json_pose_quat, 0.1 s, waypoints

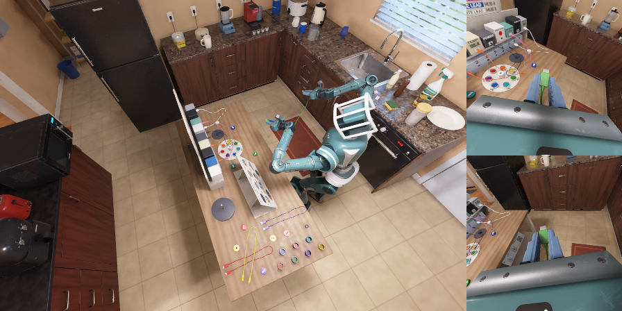R 517 -223 344, 90 -1 -43, -1 -100 0, 17. L 519 219 349, 90 0 -43, 0 -100 0, 17. Base. Camera -117 1038 1508, 44 -31 -84, -67 -74 -8
{"right": {"position": [0.517, -0.223, 0.344], "rotation": [0.002, 0.846, -0.002, 0.532], "gripper": 0.017}, "left": {"position": [0.519, 0.219, 0.349], "rotation": [0.001, 0.845, 0.001, 0.535], "gripper": 0.017}, "base": [0.000, 0.000, 0.000]}

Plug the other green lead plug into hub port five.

{"right": {"position": [0.515, -0.222, 0.344], "rotation": [0.002, 0.846, -0.006, 0.533], "gripper": 0.000}, "left": {"position": [0.517, 0.221, 0.350], "rotation": [0.003, 0.846, -0.003, 0.534], "gripper": 0.000}, "base": [0.057, -0.030, 0.124]}
